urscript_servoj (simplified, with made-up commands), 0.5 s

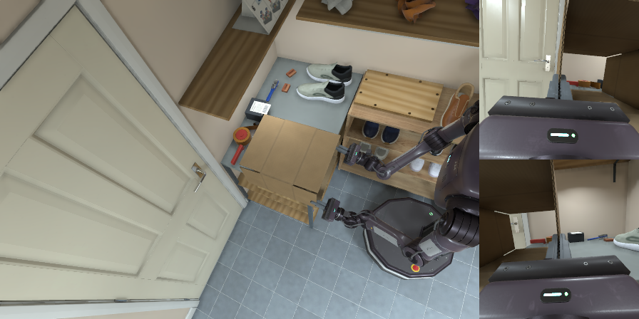R joints 14 7 -61 50 71 22 -134, 572 -112 933, 94 1 34, 1 -100 0, 3. L joints 1 12 -32 62 49 41 -145, 567 216 932, 93 1 37, 2 -100 0, 3. Torso joints 838. Base. Camera 401 619 2394, 38 -28 -88, -86 -45 -23
right: servoj([0.2456, 0.1290, -1.0701, 0.8690, 1.2461, 0.3915, -2.3473])
right: rq_move(249)
left: servoj([0.0257, 0.2057, -0.5541, 1.0761, 0.8471, 0.7148, -2.5346])
left: rq_move(249)
set_torso([0.838])
set_base([0.000, 0.000, 0.0000])

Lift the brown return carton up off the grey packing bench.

right: servoj([0.2383, 0.4220, -1.1466, 1.4839, 1.1142, -0.0089, -2.6375])
right: rq_move(255)
left: servoj([-0.0923, 0.4412, -0.5982, 1.5935, 0.7437, 0.2610, -2.6960])
left: rq_move(255)
set_base([0.000, 0.000, 0.0001])
